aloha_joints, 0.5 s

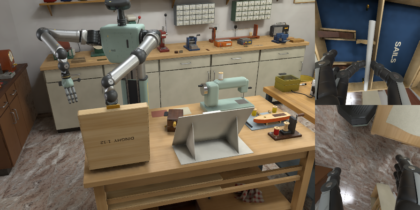R joints 113 59 -128 124 -68 0 106, 423 -303 950, 1 1 -100, 70 71 1, 126, tips 0 -75 145, 23 74 147, 0 74 147, -23 74 147. L joints 84 3 -115 34 -67 11 -29, 712 144 865, 11 5 -99, 90 41 12, 6, tips 0 14 145, 23 -78 145, 0 -10 146, -23 -78 145. Torso joints 785. Base. Camera 2002 739 1675, -88 -23 -41, -23 97 -4
[1.475, 0.050, -2.009, 0.600, -1.164, 0.194, -0.501, 0.05, 0.000, 0.014, 0.145, 0.023, -0.078, 0.145, 0.000, -0.010, 0.146, -0.023, -0.078, 0.145, 1.981, 1.027, -2.229, 2.166, -1.190, 0.004, 1.854, 1.00, 0.000, -0.075, 0.145, 0.023, 0.074, 0.147, 0.000, 0.074, 0.147, -0.023, 0.074, 0.147, 0.785, 0.000, 0.000, 0.000]

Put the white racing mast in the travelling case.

[1.465, 0.048, -2.011, 0.590, -1.159, 0.192, -0.496, 0.00, 0.000, 0.005, 0.141, 0.023, -0.078, 0.145, 0.000, 0.003, 0.141, -0.023, -0.078, 0.145, 1.981, 1.027, -2.229, 2.166, -1.190, 0.004, 1.854, 1.00, 0.000, -0.075, 0.145, 0.023, 0.074, 0.147, 0.000, 0.074, 0.147, -0.023, 0.074, 0.147, 0.785, 0.000, 0.000, 0.000]
